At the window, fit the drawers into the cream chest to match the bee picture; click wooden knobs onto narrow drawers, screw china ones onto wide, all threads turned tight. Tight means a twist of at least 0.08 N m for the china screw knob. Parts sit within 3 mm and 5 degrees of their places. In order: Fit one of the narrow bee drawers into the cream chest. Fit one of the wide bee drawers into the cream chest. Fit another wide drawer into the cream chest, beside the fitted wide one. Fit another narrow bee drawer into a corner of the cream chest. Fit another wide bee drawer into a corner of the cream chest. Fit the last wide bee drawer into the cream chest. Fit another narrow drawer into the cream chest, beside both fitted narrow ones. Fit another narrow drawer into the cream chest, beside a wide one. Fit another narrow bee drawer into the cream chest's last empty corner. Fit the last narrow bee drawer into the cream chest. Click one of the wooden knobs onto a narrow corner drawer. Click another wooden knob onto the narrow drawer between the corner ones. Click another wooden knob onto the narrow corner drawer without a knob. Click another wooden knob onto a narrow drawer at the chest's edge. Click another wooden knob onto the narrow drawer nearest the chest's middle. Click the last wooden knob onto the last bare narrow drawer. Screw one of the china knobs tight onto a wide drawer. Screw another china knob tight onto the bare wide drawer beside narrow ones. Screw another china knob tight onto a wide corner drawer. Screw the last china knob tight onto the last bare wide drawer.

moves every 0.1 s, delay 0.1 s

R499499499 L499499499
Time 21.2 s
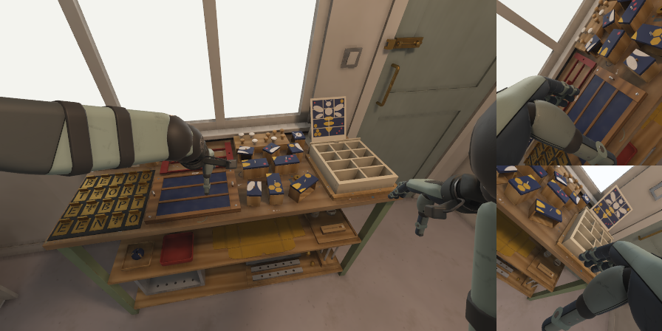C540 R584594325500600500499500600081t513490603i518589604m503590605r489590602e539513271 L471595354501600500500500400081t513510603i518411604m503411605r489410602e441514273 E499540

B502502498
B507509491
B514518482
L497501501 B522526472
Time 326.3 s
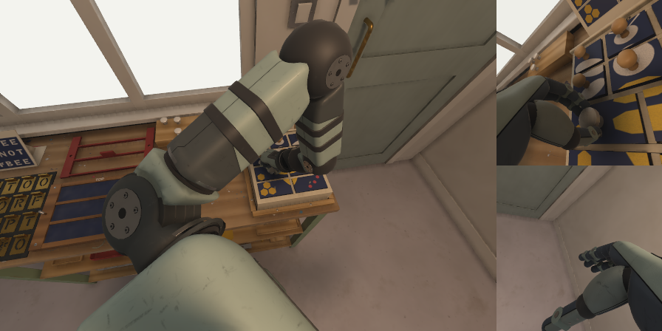C558 R625588234500600500573500569081t513490603i518589604m503590605r489590602e555507230 L516652342501600499567499425024t513479605i520443605m505443605r492466555e517540316 E547558

L499500499500551499500t502478492i499510497m500510497
L499500499500552499500t502475491i499512497m500511496r500500498
L498501499500552499500t502474489i499513496m500512495r500500498
L498501500500551500500t502473489m500513495r500500498
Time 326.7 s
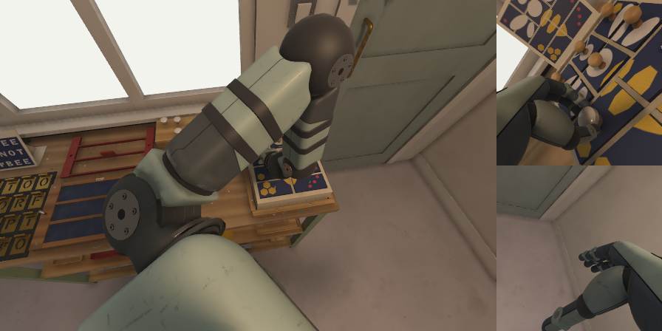C558 R625588234500600500573500569081t513490603i518589604m503590605r489590602e555507230 L516652342501600499507498400021t513477604i520443605m505443605r492466552e515538316 E547558

L498501500500546500500t502474490m500512495r500500498
L498501500500538498500t502476490i498512496r500500498
L498502499498535497500t502477491i498511497m499511496r500500498
L498502500500542499500t502478492r500499498
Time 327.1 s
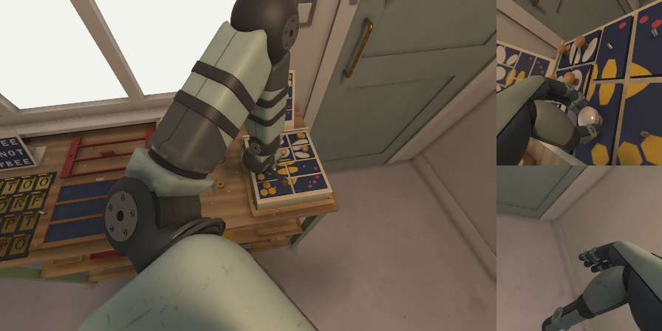C558 R625589234500600500573500569081t513490603i518589604m503590605r489590602e555507230 L516652342501600498445499416021t514477604i520443605m506443604r492466550e497535331 E547558

L498501500502551501500i498511497
L498501500502556500500
L499501500501555500500
L500501499500554499500r500499499
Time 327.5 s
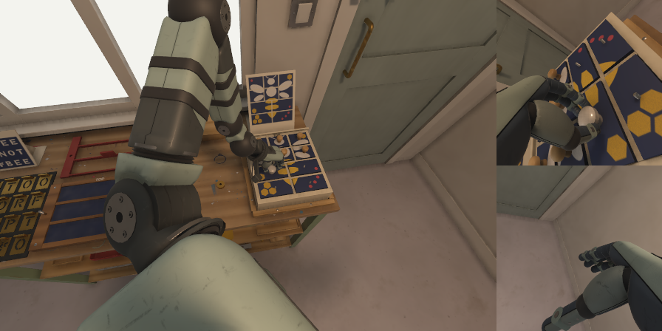C558 R625588234500600500573500569081t513490603i518589604m503590605r489590602e555507230 L517652342501600500405501468021t514477604i520443605m505443605r492465548e476538341 E547558

L500501499500555500500
L499501499499555500500
L500501499500554500500
L500501499500554500500
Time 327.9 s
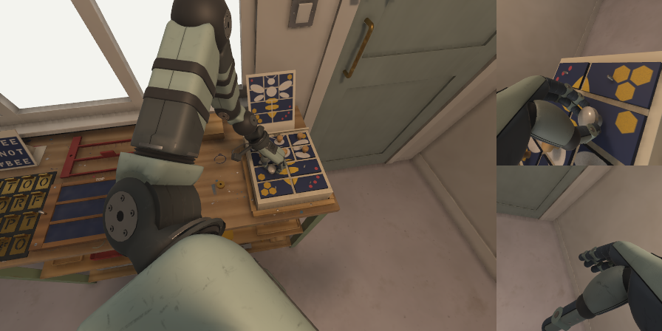C558 R625588234500600500573500569081t513490603i518589604m503590605r489590602e555507230 L517652342502600500409502542021t514477604i520443605m505443605r492464547e479541342 E547558

L500500498500552500500
L500500498500548501500
L500501498500539501500
L499500498500530501500
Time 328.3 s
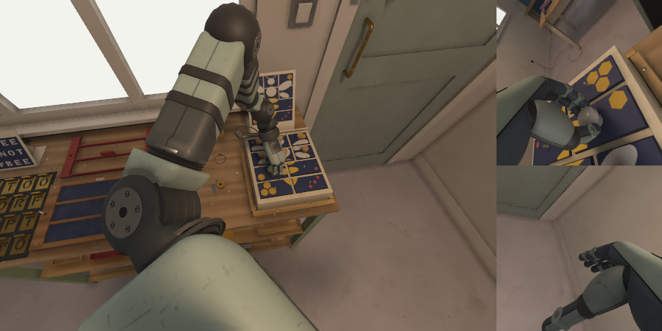C558 R625588234500600500573500569081t513490603i518589604m503590605r489590602e555507230 L517652342503600500460501592021t515477604i520443605m505443605r492464547e491546339 E547558

L499500498500525500500
L499500498500524501500
L499500498500524501500
L499500498500524501500
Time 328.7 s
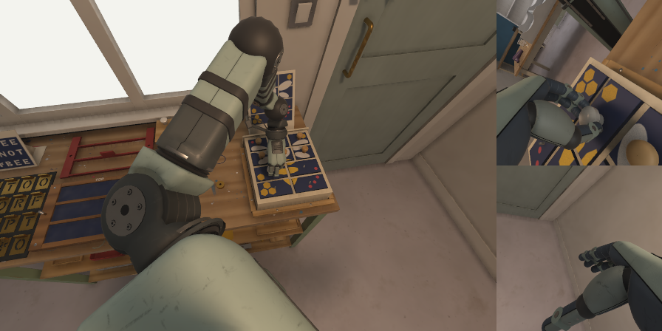C558 R625588233500600500573500569081t513490603i518589604m503590605r489590602e555507230 L517652342503600499498501600021t518477604i520443605m504445604r492464547e499548336 E547558

L499500498500524500500t497479492i499511497m501508497
L499500498500523500500
L498500499500518500500t496480493m501507497
L498501499500512500500i499510497
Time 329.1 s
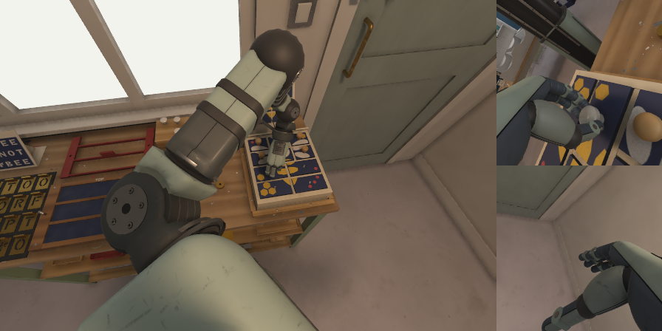C558 R625588233500600500573500569081t513490603i518589604m503590605r489590602e554507230 L516652342502600499534500594020t520477604i520443605m505446604r492464547e509551330 E547558

L499499499500500500500
hold
hold
hold
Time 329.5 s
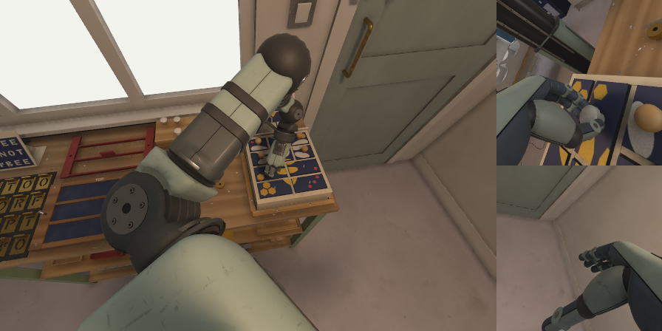C558 R625588233500600500573500569081t513490603i518589604m503590605r489590602e554507230 L517652342503600499536500593020t521477604i520443605m505446604r492464547e509551330 E547558

hold
Lt496482494m500506497
Lt497491498i500505499m500503499
Lt499500500i500499500m501500500
L498498499t500501500m500499500
Lm500499500
Lt499500500i500499500m500499500
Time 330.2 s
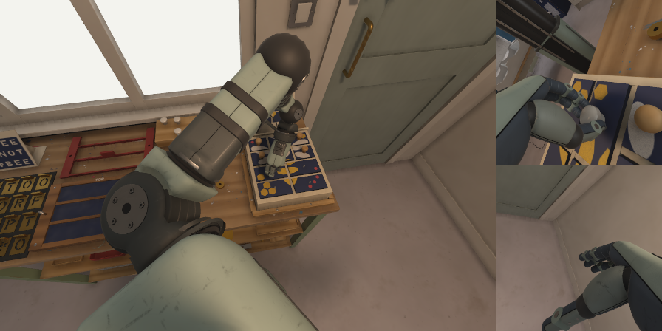C558 R625588233500600500573500569081t513490603i518589604m503590605r489590602e554507230 L517652342502600499536500593023t522479604i520441605m505445604r492464547e509551330 E547558

L499496500t500501500i500498500m500498500
L496486502500496500500t499505500i500495500m500494500r500500501
L490477504500491500500t495508500i500494500m500491500r500501504
L478481510500484500500t493506500i500496500m500493500
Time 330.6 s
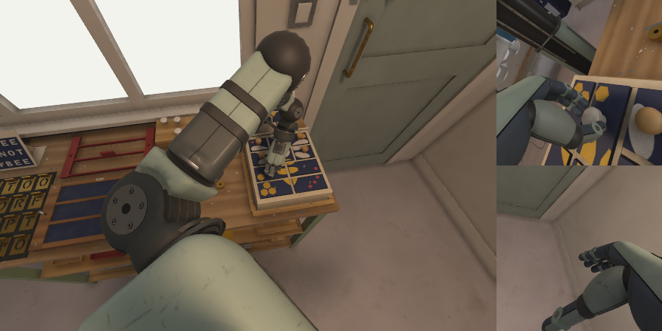C558 R625588233500600500573500569081t513490603i518589604m503590605r489590602e554507230 L516650342502600499535500594027t522480604i520439605m505442604r492464547e508549330 E547558

L467492516500479500500t493503500i500499500r500501505
L461499520501475500500r500501505
L462500520501473500500
L464500519500471500500t499500500
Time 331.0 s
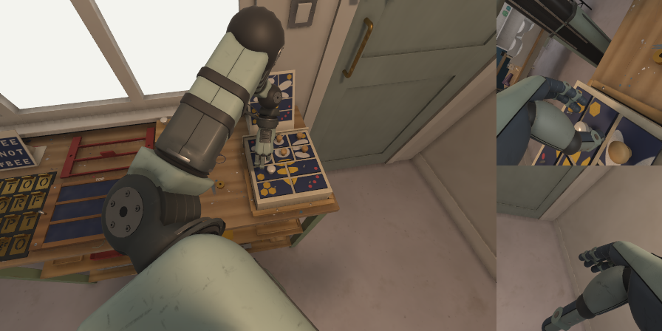C558 R625588233500600500573500569081t513490603i518589604m503590605r489590602e555507230 L505645349503600500507500600038t514486604i520436605m505435605r492466553e496544336 E547558

L465499518500470500500r500500501
L466499517500469500500
L467499516501469501500
L468500516501468501500
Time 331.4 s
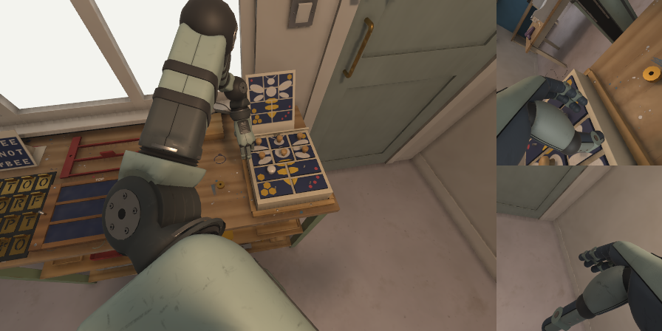C558 R625588233500600500573500569081t513490603i518589604m503590605r489590602e555507230 L489645358502600500460501592038t513486604i520436605m505435605r492466555e473543344 E547558

L469499516500468500500
L469499516500468500500
L469499515501468500500
L469499515501468500500
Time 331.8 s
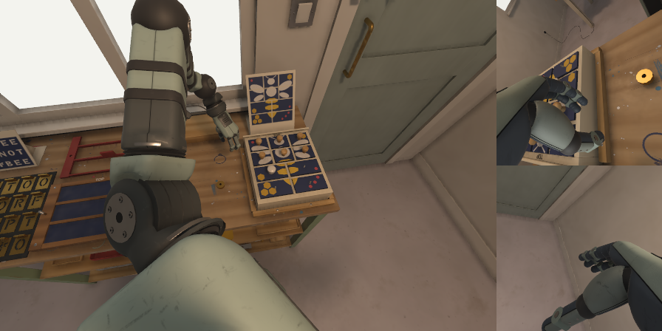C558 R625588233500600500573500569081t513490603i518589604m503590605r489590602e555507230 L476645365501600501423500564038t513486604i520436605m505435605r492466555e455543344 E547558

L470499515500468500500
L470499515500467501500
L470499515501467501500
L469499515501468500500
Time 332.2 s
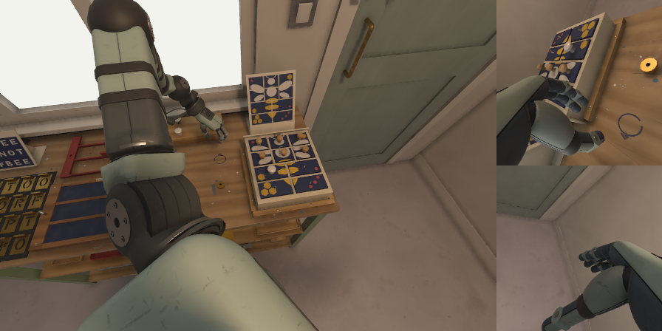C558 R625588234500600500573500569081t513490603i518589604m503590605r489590602e556507230 L466645371500600501404500528038t513486604i520436605m505435605r492466555e444543342 E547558

L469499515500468500500
L468499516500469500500
L468499516501469500500
L468499517501469500500e489501495
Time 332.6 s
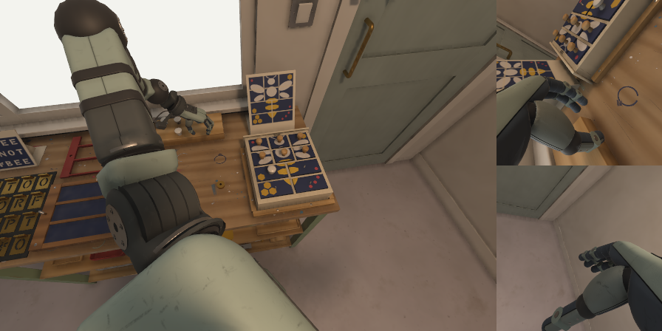C558 R625588234500600500573500569081t513490603i518589604m503590605r489590602e556507230 L453645378500600500402500482038t513486604i520436605m505435605r492466555e434543338 E547558

L467499517501470500500e495503499
L465498518501471500500e497504500
L465499518500472500500e495505499
L465501518500474500500e496508501
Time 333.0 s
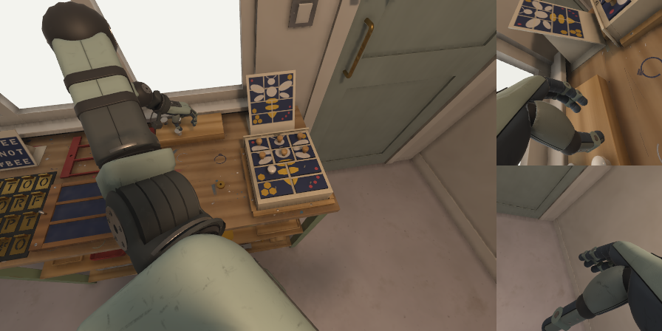C558 R625588234500600500573500569081t513490603i518589604m503590605r489590602e556507230 L439645386500600501419500442038t513486604i520436605m505435605r492466555e431544337 E547558

L467504517501477500500e496510502
L478512510501482500500
L490517503500487500500
L498513499500493501500
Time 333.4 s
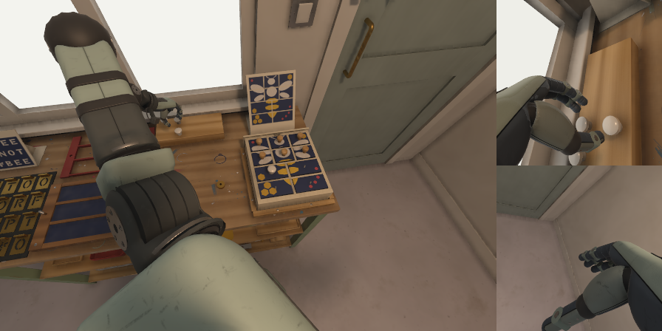C558 R625588234500600500573500569081t513490603i518589604m503590605r489590602e556507230 L427648393500600500442500419038t513486604i520436605m505435605r492466555e429548337 E547558

hold
hold
hold
hold
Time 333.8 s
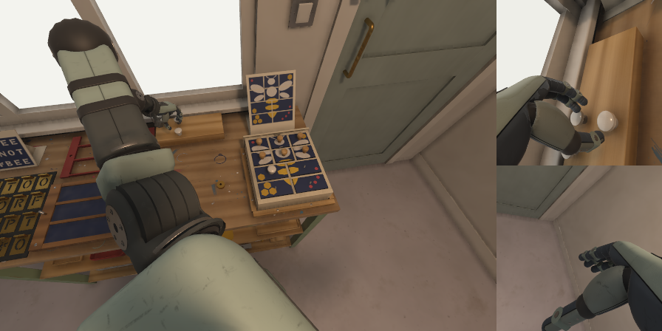C558 R625588234500600500573500569081t513490603i518589604m503590605r489590602e556507230 L426652393499600500447500415038t513486604i520436605m505435605r492466555e428549338 E547558

hold
hold
L501499498
hold
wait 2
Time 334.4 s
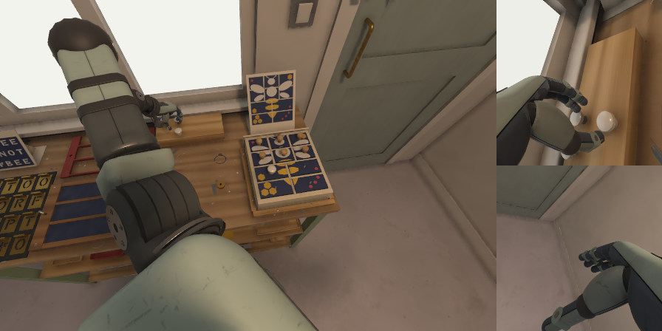C558 R625588234500600500573500569081t513490603i518589604m503590605r489590602e556507230 L426652393499600500447500415038t513486604i520436605m505435605r492466555e428549338 E547558

L501510499500500499500t500498500
L502521500t500494500i500503500m500502500r500500499
L502524500t499499500i500501500m501500500r500500501
L501519500t499501500i500499500m501500501
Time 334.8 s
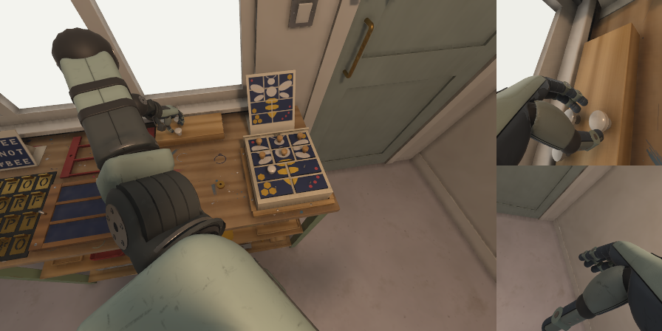C558 R625588234500600500573500569081t513490603i518589604m503590605r489590602e556507230 L427657394500600500447500415034t513483604i520437605m505436605r492466555e427553338 E547558

L501511498r500500501
Li500499500
hold
hold
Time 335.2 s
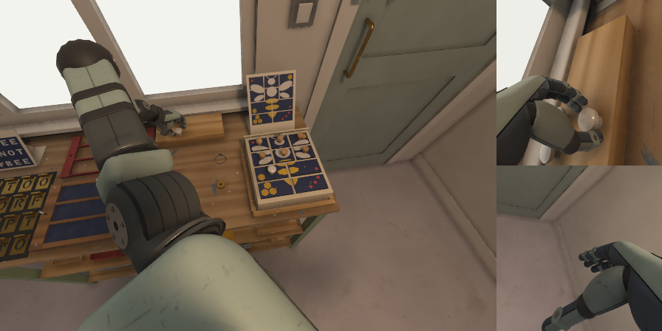C558 R625588234500600500573500569081t513490603i518589604m503590605r489590602e556507230 L427662394500600500447500415037t512485604i520436605m506435605r492466556e425557338 E547558

Lt500499500i500501500m500502500
Lt500495500i500505500m500505500
Lm500506500
L500499499i500504500m500506500
Lt500497500i500504500
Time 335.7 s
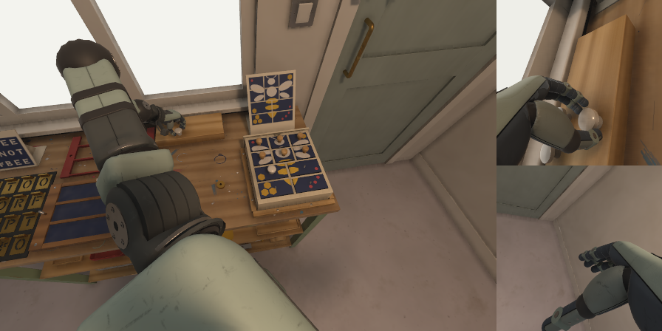C558 R625588234500600500573500569081t513490603i518589604m503590605r489590602e556507230 L427662394500600500447500415030t513482604i520439605m506440606r492466556e425557338 E547558

Lt500497500
Lt500495499m499504499r500500499
Lt502482495i499507498m499510496r500500497
Lt503472489i498513495m499515493
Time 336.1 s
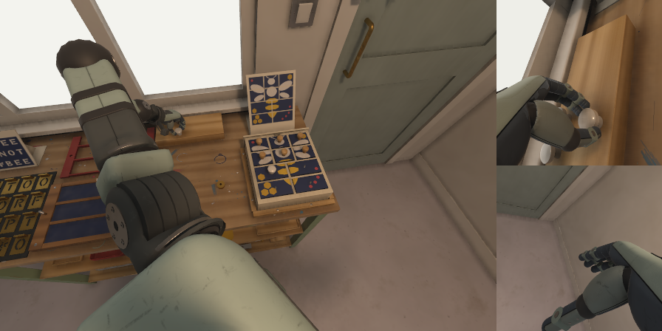C558 R625588234500600500573500569081t513490603i518589604m503590605r489590602e556507230 L427662394500600500447500415024t513480604i520443605m505443606r492466555e425557338 E547558

Lt502476492i499511497m500513495
Lt502478493m500513495r500500498
Lt501480494i499509498r500500498
Lt501483495i499507498m500510496r500500498
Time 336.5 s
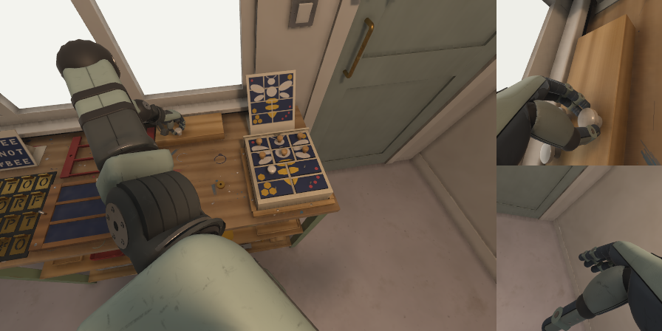C558 R625588234500600500573500569081t513490603i518589604m503590605r489590602e556507230 L427662394500600500447500415021t513478604i520444605m505444605r492466552e425557338 E547558

L500496499t500489497i499504499m500507498r500500498
L500484499t500493498i499502499m500505498r500500498
L501469498500499500500t500495499i500501500m499505499r500500498
L505456497501496500500m500504499r500499498
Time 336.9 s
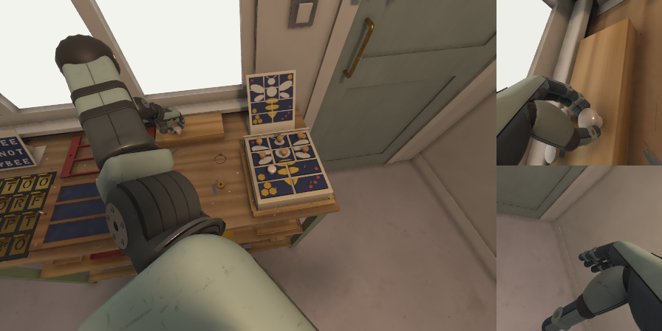C558 R625588234500600500573500569081t513490603i518589604m503590605r489590602e556507230 L427658394500600500447500415023t513479604i520444605m506443605r492466550e426555338 E547558

L513453494501491500500t500492498i500503499m500506498
L528466488500488500500t500489498i499504499m500507498
L542484483500486499500r500499499e527467495
L550496480500485500500t500488497i499505499m499508497e527475496
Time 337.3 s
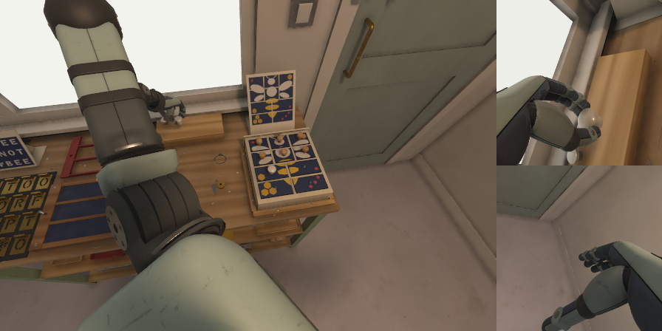C558 R626588234500600500573500569081t513490603i518589604m503590605r489590602e556507230 L435643391500600500459500409023t513479604i520444605m506444606r492465548e436539337 E547558

L551499479500484500500
L550499479500483500500t500490497i500504499m500507497
L550499480500482500500t500491498i500503499m500506498r500499499
L550499480500482500500
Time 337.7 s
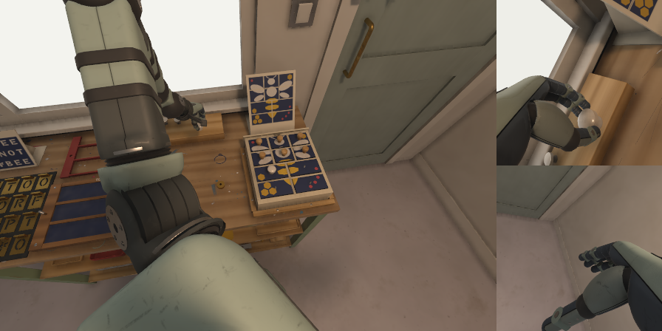C558 R625588234500600500573500569081t513490603i518589604m503590605r489590602e556507230 L459642381500600500485500401022t512479604i520445605m505444605r492464547e452528335 E547558

L550499480500481500500t500489498
L549499480500480500500m500507498
L549499481500480499500
L550499480501480499500
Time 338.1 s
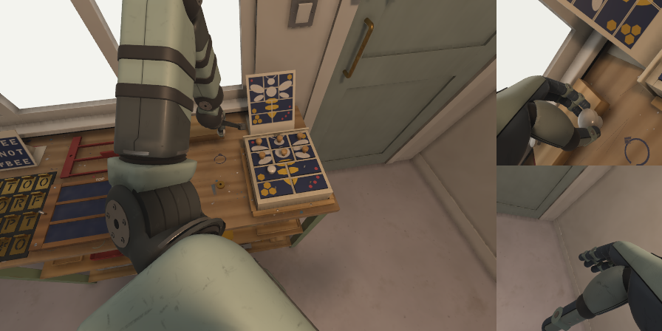C558 R625588234500600500573500568081t513490603i518589604m503590605r489590602e555507230 L476642374500600500509500400022t512479604i520444605m505444606r492463547e469526335 E547558

L549499480501479500500t501491498m500506498
L549499480500479500500t500492498i499502500
L549499481500479499500t500493498m500505498
L548499481500480499500r500501501
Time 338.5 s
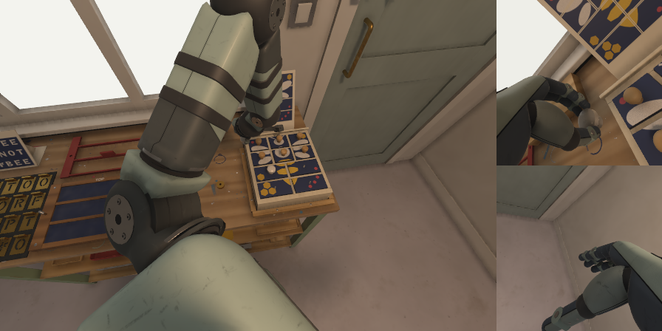C558 R625589234500600500573500568081t513490603i518589604m503590605r489590602e555507230 L496642366500600500537500407023t512479604i520444605m506443606r492463547e495529327 E547558

L549500481500481500500t500494499i500502500
L550500481500482500500t500492498m500506498
L550500480500482500500t501490498i500503499
L550499480500484500500
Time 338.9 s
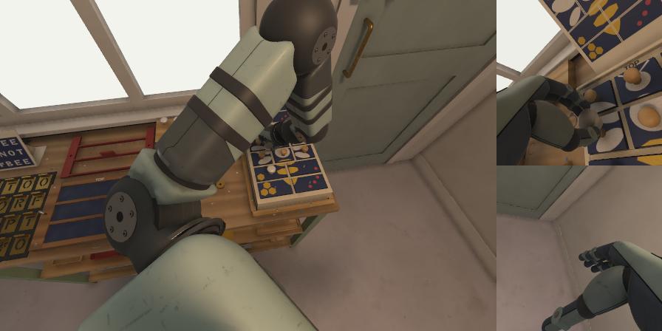C558 R625588234500600500573500569081t513490603i518589604m503590605r489590602e555507230 L517642359500600500560500420023t512480604i520444605m506444606r492464548e510533318 E547558

L550500480500485499500t501491498
L549500480500486499500r500499499
L547502481500488500500
L536508485500492500500t500490498
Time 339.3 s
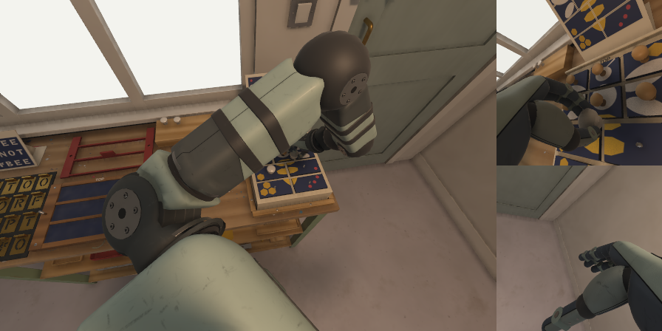C558 R625589234500600500573500569081t513490603i518589604m503590605r489590602e555507230 L538642350500600500576500435023t513479604i520444605m506444606r492464547e520541310 E547558

L523514490500496500500m499507498
L509511496500498499500
hold
hold
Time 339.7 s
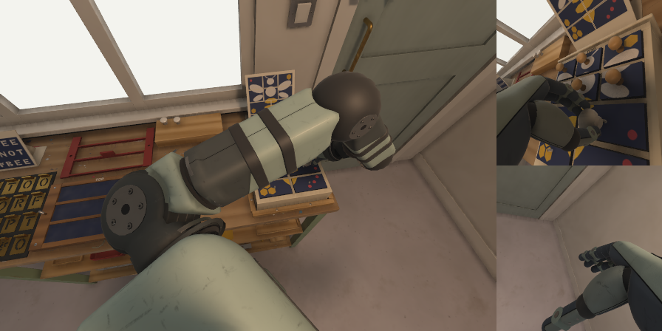C558 R625589233500600500573500569081t513490603i518589604m503590605r489590602e554507230 L546646347500600500580500440022t513479604i520444605m505444606r492463547e526550305 E547558

L498499500t500491498m500506498
Lt500492498
Li499502500
hold
L498500501
